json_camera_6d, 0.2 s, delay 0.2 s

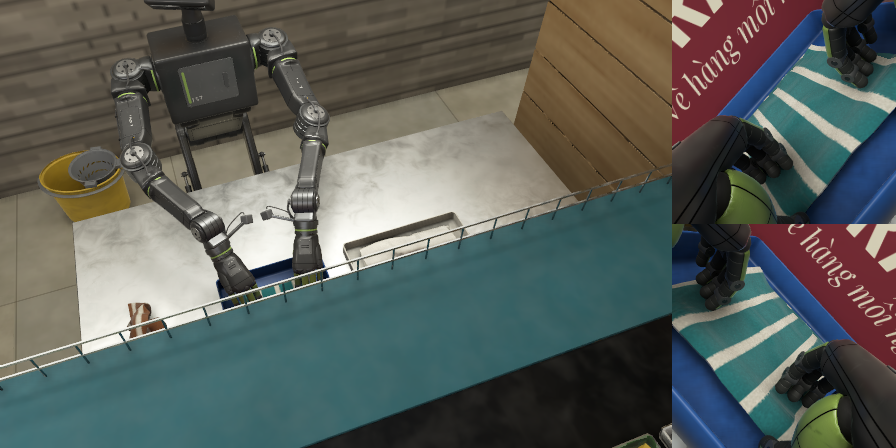R -228 192 1513, 10 70 71, 60 52 -60, 41, tips 15 19 124, 21 75 125, 4 75 125, -12 76 121, -27 78 109. L -89 155 1539, 3 72 69, -1 -69 72, 41, tips 15 -19 125, 21 -75 125, 4 -75 125, -13 -76 122, -28 -78 110. Base. Camera 2164, -2 -64 -77
{"right": {"position": [-0.228, 0.192, 1.513], "rotation": [0.790, -0.488, 0.370, 0.605, 0.524, -0.600], "gripper": 0.041, "thumb": [0.015, 0.019, 0.124], "index": [0.021, 0.075, 0.125], "middle": [0.004, 0.075, 0.125], "ring": [-0.012, 0.076, 0.121], "little": [-0.027, 0.078, 0.109]}, "left": {"position": [-0.089, 0.155, 1.539], "rotation": [-1.000, 0.025, 0.010, -0.010, -0.692, 0.722], "gripper": 0.041, "thumb": [0.015, -0.019, 0.125], "index": [0.021, -0.075, 0.125], "middle": [0.004, -0.075, 0.125], "ring": [-0.013, -0.076, 0.122], "little": [-0.028, -0.078, 0.110]}, "base": [0.000, 0.000, 0.000]}

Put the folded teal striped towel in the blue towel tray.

{"right": {"position": [-0.229, 0.193, 1.514], "rotation": [0.791, -0.487, 0.371, 0.604, 0.524, -0.600], "gripper": 0.029, "thumb": [0.016, 0.031, 0.122], "index": [0.021, 0.069, 0.124], "middle": [0.004, 0.072, 0.125], "ring": [-0.012, 0.070, 0.121], "little": [-0.027, 0.073, 0.109]}, "left": {"position": [-0.088, 0.156, 1.540], "rotation": [-1.000, 0.026, 0.010, -0.011, -0.692, 0.722], "gripper": 0.023, "thumb": [0.016, -0.035, 0.121], "index": [0.021, -0.067, 0.124], "middle": [0.004, -0.071, 0.124], "ring": [-0.013, -0.070, 0.122], "little": [-0.028, -0.072, 0.110]}, "base": [0.000, 0.000, 0.000]}
